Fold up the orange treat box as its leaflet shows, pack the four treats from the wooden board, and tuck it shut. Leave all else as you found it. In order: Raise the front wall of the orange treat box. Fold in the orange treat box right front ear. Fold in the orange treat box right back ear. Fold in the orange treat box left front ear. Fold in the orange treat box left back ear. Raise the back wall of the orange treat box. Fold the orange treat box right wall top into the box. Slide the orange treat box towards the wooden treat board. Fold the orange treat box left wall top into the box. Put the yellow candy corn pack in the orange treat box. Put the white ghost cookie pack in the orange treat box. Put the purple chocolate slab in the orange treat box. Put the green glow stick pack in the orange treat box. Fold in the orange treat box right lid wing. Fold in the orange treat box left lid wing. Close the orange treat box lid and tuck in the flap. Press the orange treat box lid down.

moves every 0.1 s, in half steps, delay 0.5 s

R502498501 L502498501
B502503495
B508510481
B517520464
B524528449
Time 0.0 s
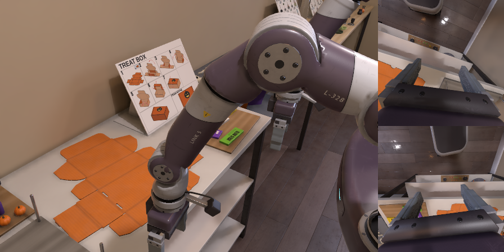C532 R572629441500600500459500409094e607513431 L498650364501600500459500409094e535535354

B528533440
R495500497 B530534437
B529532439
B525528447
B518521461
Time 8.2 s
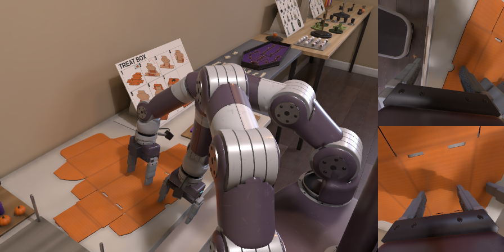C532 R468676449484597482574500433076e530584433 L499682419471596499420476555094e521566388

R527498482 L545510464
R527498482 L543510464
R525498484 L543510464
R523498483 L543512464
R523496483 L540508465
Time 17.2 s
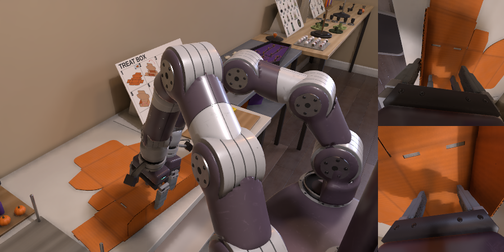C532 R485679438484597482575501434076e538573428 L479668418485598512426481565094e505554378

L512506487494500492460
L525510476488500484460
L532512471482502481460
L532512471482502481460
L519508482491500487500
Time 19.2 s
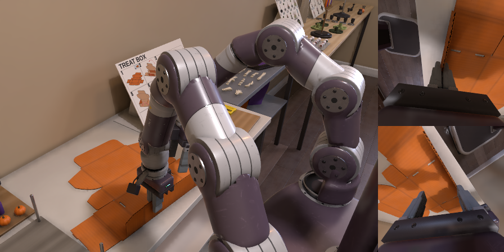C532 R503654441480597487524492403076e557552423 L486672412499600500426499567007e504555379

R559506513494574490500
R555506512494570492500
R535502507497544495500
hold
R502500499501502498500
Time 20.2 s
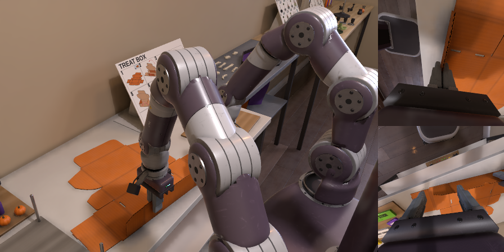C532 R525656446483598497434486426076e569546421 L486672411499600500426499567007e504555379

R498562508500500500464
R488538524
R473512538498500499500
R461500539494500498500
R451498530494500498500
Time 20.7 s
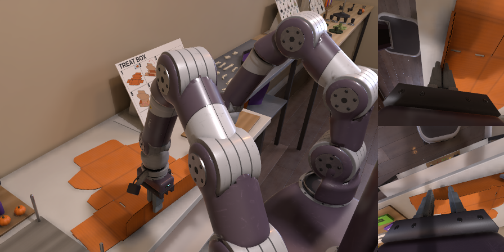C532 R524666447483598497434486426018e563551425 L486672411499600500426499567007e504555379

R445500514496500499500
R440500499496500499500
R442498483497500497500
R447498472497498497500
R457498458499498498500
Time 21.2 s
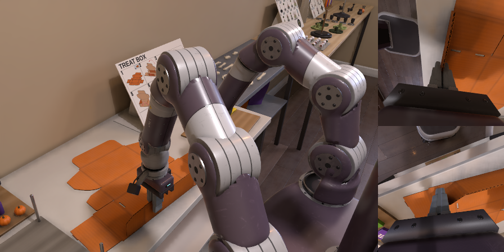C532 R517671455485599493434484427000e556558433 L486672412499600500425499566007e504555379

R470498449501500496500
R488498443501500496500
R500498444
R504500462
R502498486498500499500
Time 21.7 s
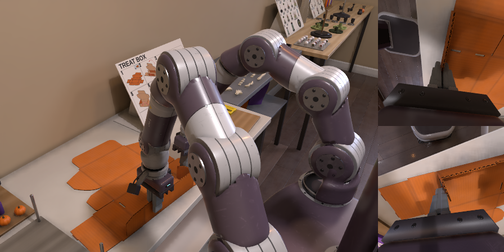C532 R502671450488599489434484426000e547562431 L486672412499600500425499566007e504555379

hold
hold
R502500499
hold
hold
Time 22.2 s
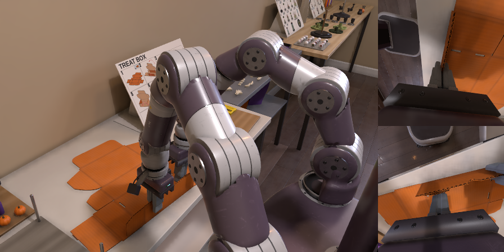C532 R501671440490599490434486426000e546561425 L486672411499600500425499566007e504555379

hold
R472480530
R445462560 L503506497
R446456581499500502500 L503500497502500494500
R466458590498502508500 L501492496506500493500
R487462598492504516500 L500484494508500492500
R505470600488504524500 L500476494509500490500
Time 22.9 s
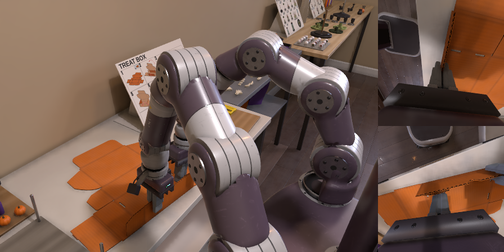C532 R500670440490599489434486426000e545561427 L486672411499600500425499566007e504555379

R517486602486504529500 L500478494509500490500
R521502601486504529500 L498480493508500492500
R520522596490506530500 L497484495506500493500
R516544583492506529500 L497486495505498495500
R502572540493504519500 L499492496503498497500
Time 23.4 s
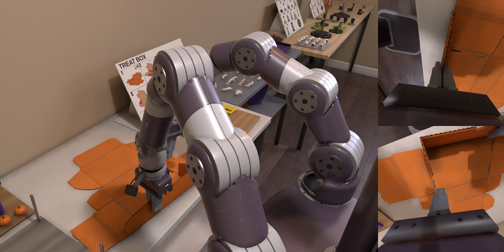C532 R491660464483597485434477428000e547565440 L485670411504600505426499567007e502553376

R486586498492500508500
R473560470
R467522460 L501500498498500499500
R478500467 L502510499495500503500
R488498482 L506520502492500508500
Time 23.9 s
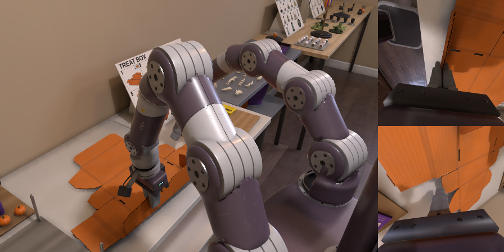C532 R495668489457587475441452435000e554579457 L485665410510599512425499566007e501551371

R495500488 L507528504487500509500
R493498488501500498500 L505528503487500509500
R491492485506498491500 L506522502492502508500
R490484483515498481500 L504514499495502503500
R483472477521498475500 L502508499
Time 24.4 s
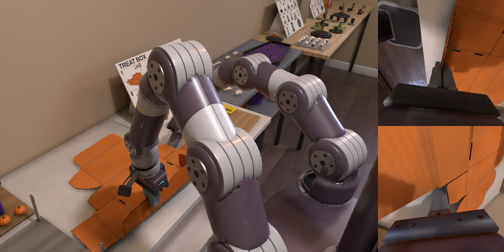C532 R490675483456586473442450436000e550584456 L485667410508599509425500566007e502552374

R475466471522496471500 L502506499501500498500
R472472466522496471500
R470482465522498473500
R468492465519500474500
R468502463517500475500
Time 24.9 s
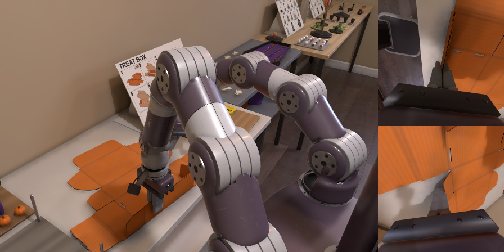C532 R487673481464591479438460432000e545579451 L486672411499600500425500566007e504555379

R470514465517500482500
R471524468515500490500
R478536474512500493500
R484540481510500494500
R492528490507500496500
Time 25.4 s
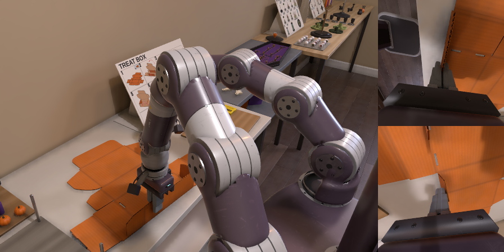C532 R479669471491600497433492426000e535579439 L486672411499600500425499566007e504555379

hold
R501500498
hold
hold
R531468477
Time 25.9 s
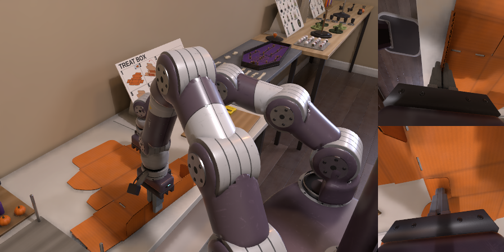C532 R473677465499600507433505426000e528586434 L486672411499600500425499566007e504555379

R560436460
R578422465
R583430483498500501500
R583448516492500508500 L503500497503502497500
R580468544485502519500 L501492496506502493500
R576480557481504526500 L499484496507500489500
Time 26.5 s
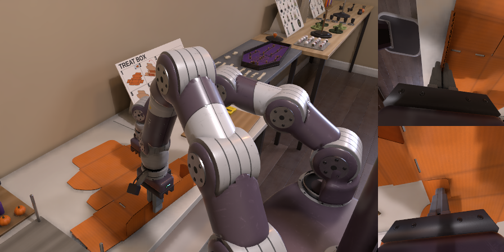C532 R479671461499600509433506426000e532576431 L486672411499600500425500566007e504555379

R575486559480504528500 L497476495509498490500
R576490557482502528500 L498474493511498490500
R576494557482502528500 L498476493511500490500
R574496557482502528500 L497486495
R572500556482502530500
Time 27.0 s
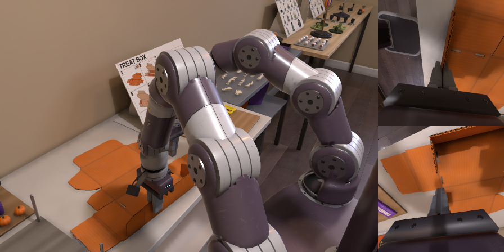C532 R498660465488599502433493426000e551559434 L486671411502600503426500567007e503554377

R568514555482502528500
R558532546485502525500
R532566521492502516500
R505588497
R484564475
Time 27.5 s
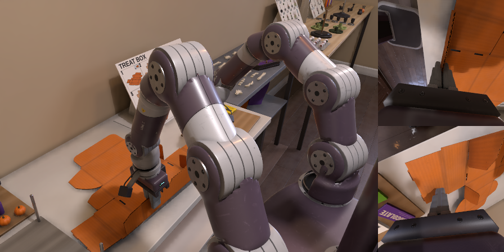C532 R518658481461591485437462432000e569560447 L485666410509599510425500567007e501551372

R474522466 L501502498
R480500472 L504512499495500503500
R490496485 L506522502489500510500
R496488491 L507530504487500511500
R495476488 L505530503490500508500
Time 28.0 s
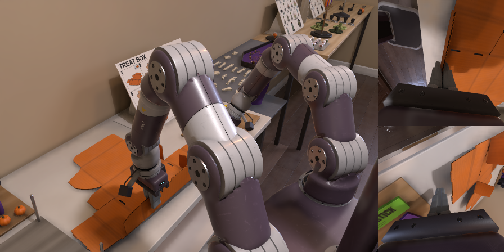C532 R527674487447582478444446437000e573573459 L485666410509599510425500566007e502551373

R491460485506500493500 L504518501495500505500
R484450481511500488500
R479448476514500487500
R476450473514498485500
R475454471512498485500
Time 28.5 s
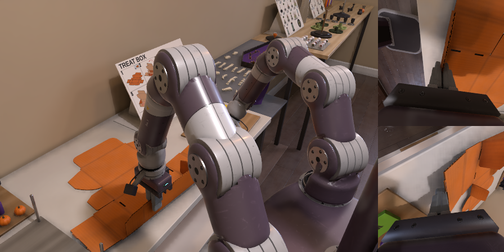C532 R524673483447582479443447437000e571570456 L486672411501600501425500566007e503555379

R471458468511498482500
R470462465511498482500
R470466465510498484500
R481480476505498489500
hold
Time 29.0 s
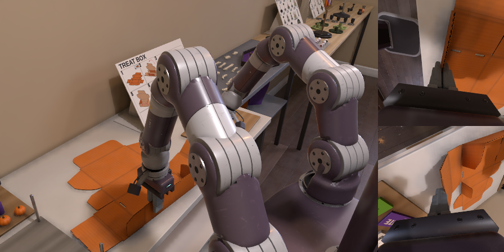C532 R519659477458590489438462431000e568557443 L486672411499600500425499566007e504555379

R499498498500500500500
hold
R499492498500500500530
R498456491500496500500
R497424481502488499500
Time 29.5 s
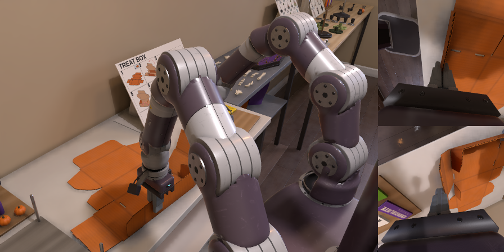C532 R513653471469595494435474428000e564552435 L486672411499600500425499566007e504555379

R493438457507462496500
R488472435512434493500
R484494426515420490500
R485502422515418490500
R487504422513418489500
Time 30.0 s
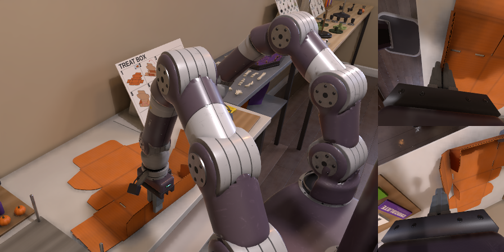C532 R513647470469595494437475427000e567548431 L486672412499600500425499566007e504555379

R487506424513418489500
R488516429515418490500
R490530435515418491500
R493550457513418491500
R497568479513424491500
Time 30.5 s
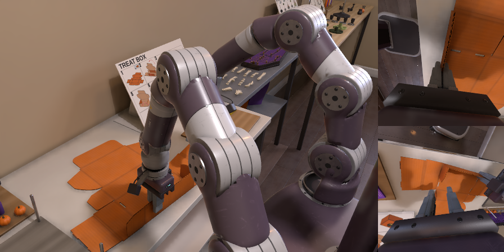C532 R509642452482598491492489401030e563546423 L486672411499600500425499566007e504555379

R500584494508452494500
R501592498504480499500
R502586501
R502568499
R502536499
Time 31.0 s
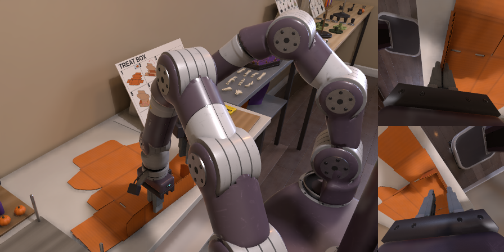C532 R506653437499600499568500427030e554550417 L486672411499600500425499566007e504555379

R500510500
hold
hold
hold
hold
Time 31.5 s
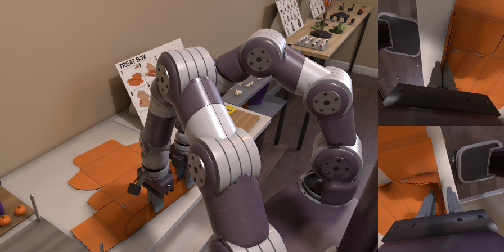C532 R506672437500600500575500433030e545560420 L486672411499600500425499566007e504555379

hold
R502500501
hold
hold
R500498500
L501498498500500500500
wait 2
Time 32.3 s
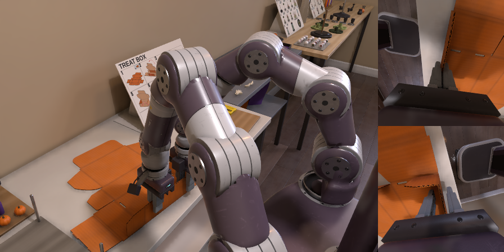C532 R506673437500600500574501433030e545560421 L486672411499600500425499566007e504555379

hold
R501498498500500500470 L502500499500500500523
hold
hold
R502500499
hold
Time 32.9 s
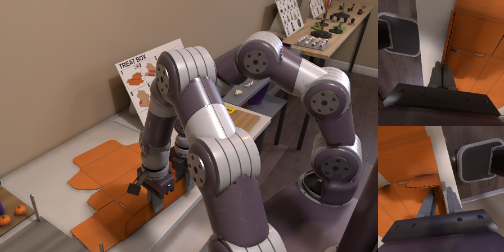C532 R506672437500600500574500433030e545560421 L486672411499600501425499566008e504555379

hold
L500496500
L502466499499500498500
L503430497
L500416494501490498500
L497422489503476497500
L493446480503456495500
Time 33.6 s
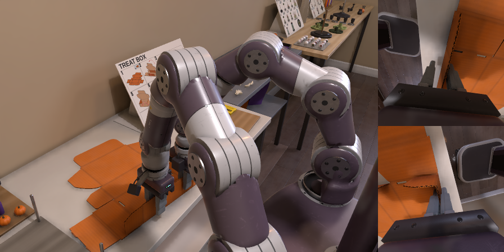C532 R506672437500600501574501433007e545560421 L486672411499600500425499566030e504555379

L489474472504436493500
L486494467504424493500
L484504465504422493500
L484504467506424493500
L486506465506424491500
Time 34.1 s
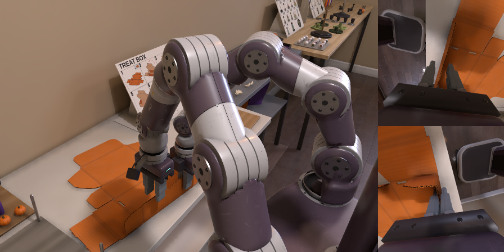C532 R506672437499600501574501433007e545560421 L485655410501600502418500557030e508545368

L486506465506422491500
L484506467506422493500
L484506467505424495500
L486506467506426493500
L492504477505450495500
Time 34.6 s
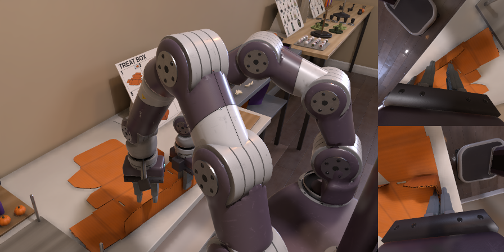C532 R506672437499600501574501433007e545560421 L481655401504600509401505490030e505543361

hold
hold
hold
hold
L502498499
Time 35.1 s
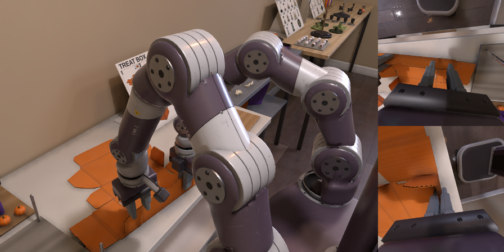C532 R506672437499600501574501433007e545560421 L477657393502599517431514429030e503542356

hold
L504498499
hold
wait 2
L498528499500500500470
L496556499
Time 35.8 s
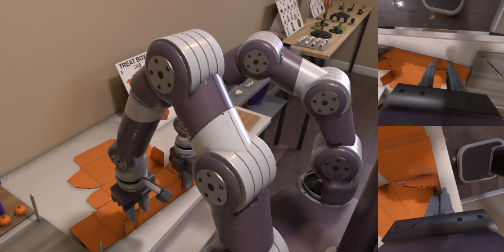C532 R506672437499600501574501433007e545560421 L477657392502598517433514427030e503542356

L494566500
L491560504
L474538512500500500500
L457512522499500498500
L456498534499500496500
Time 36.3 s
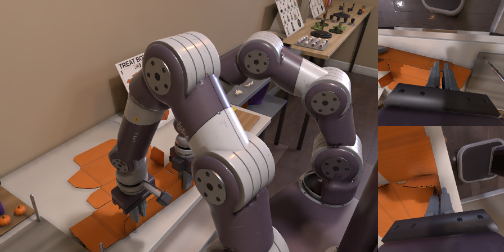C532 R506672437499600501574501433007e545560421 L476663392502598517433514427000e500545359

L464498544499502496500
L479498555499502496500
L495498559499500496500
L511498559499500496500
L525498556499500498500
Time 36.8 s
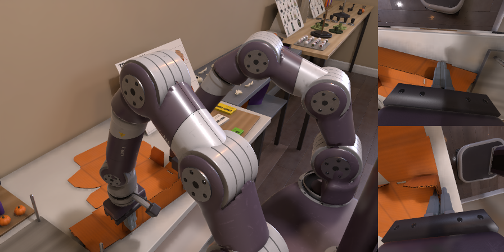C532 R505672437499600501574501432007e545560421 L469672397505599516434515427000e491554366

L537498547496500499500
L549498535496500499500
L557498519498500499500
L557498505498502499500
L537498499
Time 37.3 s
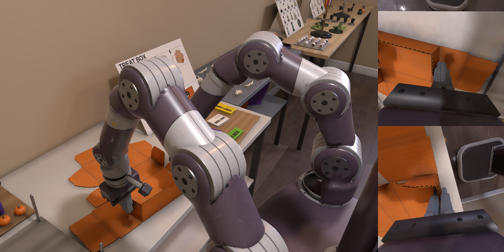C532 R506672437499600501574501432007e545560421 L469672413509599513434516427000e491559374

hold
hold
hold
hold
L469480523
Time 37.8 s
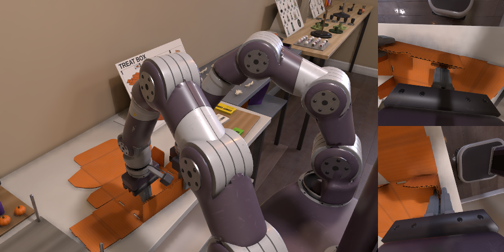C532 R506672437499600501574501433007e545560421 L480671417509599510433514427000e498557378

L434460547
R502494501496500501500 L412454543502498499500
R502486501493500504500 L407458523507498498500
R504480501492500508500 L403462499516498494500
R506476502490500508500 L399470482525498490500
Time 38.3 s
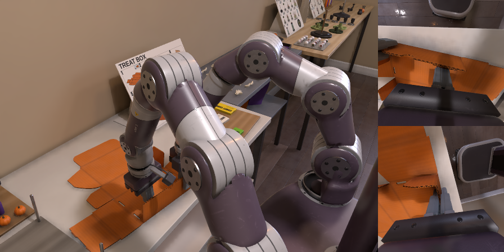C532 R506672437499600501574501433007e545560421 L478670419509599510433514427000e497558378

R506476502490502508500 L398484471531496492500
R503480503490502508500 L399502467533494494500
R503484503492500506500 L407524467533494494500
R504488501493500504500 L422544475529494493500
R504492501 L458570493518496494500
